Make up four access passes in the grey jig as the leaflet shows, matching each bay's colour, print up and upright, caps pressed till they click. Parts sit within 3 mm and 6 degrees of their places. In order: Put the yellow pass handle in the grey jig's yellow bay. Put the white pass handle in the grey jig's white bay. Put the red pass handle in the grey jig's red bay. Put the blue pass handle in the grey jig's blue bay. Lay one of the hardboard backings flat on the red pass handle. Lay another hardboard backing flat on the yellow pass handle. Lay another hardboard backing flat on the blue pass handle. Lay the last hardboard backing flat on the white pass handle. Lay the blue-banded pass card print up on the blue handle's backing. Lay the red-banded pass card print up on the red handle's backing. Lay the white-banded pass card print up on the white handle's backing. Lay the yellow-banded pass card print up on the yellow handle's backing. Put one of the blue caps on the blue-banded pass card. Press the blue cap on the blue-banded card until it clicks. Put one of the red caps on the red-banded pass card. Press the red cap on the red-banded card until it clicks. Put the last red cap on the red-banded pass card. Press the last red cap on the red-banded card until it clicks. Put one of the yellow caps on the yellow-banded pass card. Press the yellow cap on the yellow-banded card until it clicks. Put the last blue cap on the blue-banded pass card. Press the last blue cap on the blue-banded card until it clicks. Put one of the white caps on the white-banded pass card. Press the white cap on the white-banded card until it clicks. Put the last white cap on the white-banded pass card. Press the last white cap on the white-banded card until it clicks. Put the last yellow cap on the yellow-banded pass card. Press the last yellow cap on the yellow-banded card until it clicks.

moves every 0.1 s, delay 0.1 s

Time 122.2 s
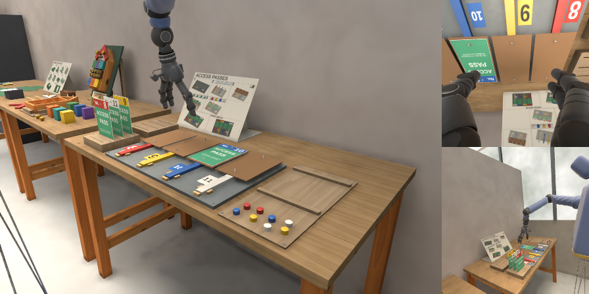C521 R457566538516597517434497575142t500417676i515581678m485581678e483444431

R448476502505499496500e492484516
R449476502505499496500e490483520
R448478504504500496500
R447482506504500496500
R447487511503500497500
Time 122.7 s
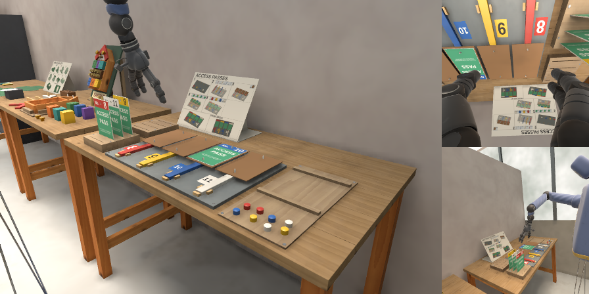C521 R430554539524593527434496575142t500417676i515581678m485581678e477434442

R447492514e477488546
R447496518500500499500e473490551
R447499519e472495551
R448501519500500500500e470496548
R449500520e461481546
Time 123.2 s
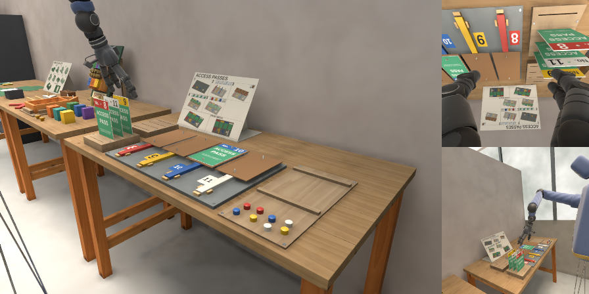C521 R402552548526592529434496575142t500417676i515581678m485581678e463428469

R449500520e457479545
R449500520e460489542
R454505520e459488537
R462508521e460488532
R473508517e473497523
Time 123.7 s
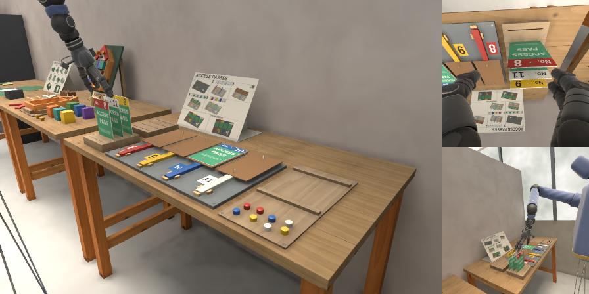C521 R377554559527592529434496575142t500417676i515581678m485581678e438419494

R483507512
R492504506
hold
hold
hold
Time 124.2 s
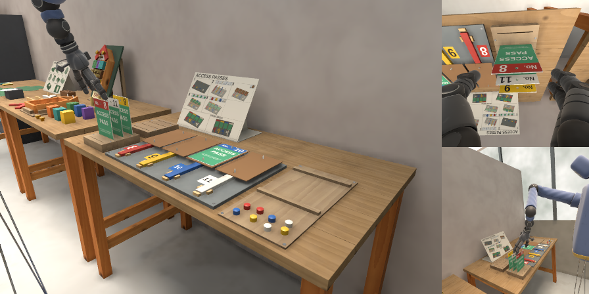C521 R371556563526592529434495575142t500417676i515581678m485581678e429419502

hold
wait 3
R499500500
hold
hold
hold
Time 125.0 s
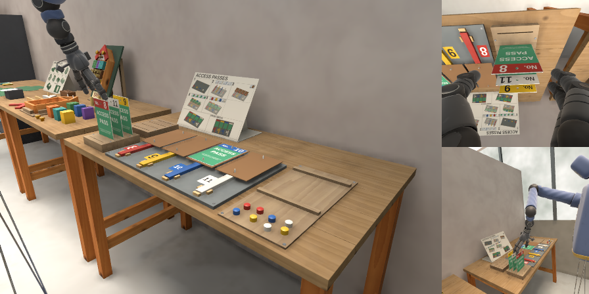C521 R371557563526592529434495575142t500417676i515581678m485581678e430419502

R500505503
R502511506501500499500
R503517508
R504519508
R503516508501500499500
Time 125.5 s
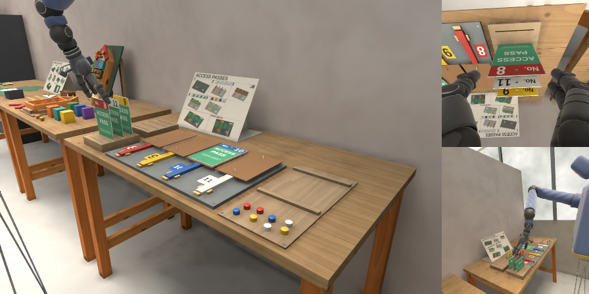C521 R372562566527592530434495575142t500417676i515581678m485581678e430423504

R502512506e501509504
R500506503
hold
hold
Rt500507500i500495500m500495500
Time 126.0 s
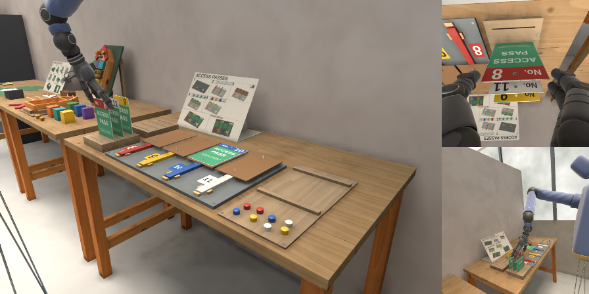C521 R374567568527591530434495575142t500417676i515581678m485581678e430427506

Rt500514500i500487500m500487500
Ri500487500m500487500
Rt500508500i500494500m500494500
Rt500494501i500498501
Rt500496501i500495501m500498501
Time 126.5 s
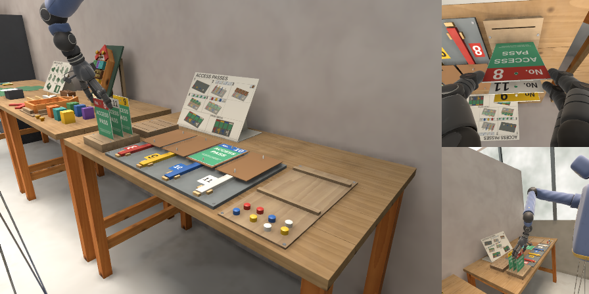C521 R374567568527591530434495575122t500427676i515574677m485570678e430427506

hold
Rt500503501i500494501m500495501
Rt500504500m500496500
hold
Rt500504500i500495500
R499498500
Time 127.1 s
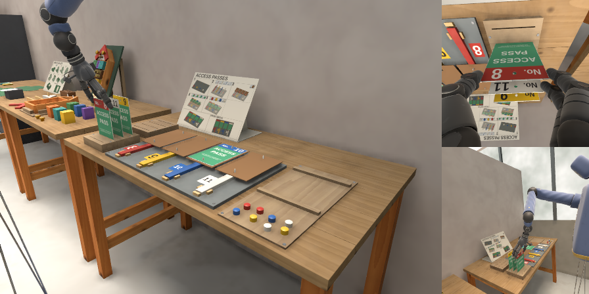C521 R374567568527591530434495575121t500424677i515571678m485565678e430427506

R499493500
R498486500
R498479499
R498475499
R499478500e502485491
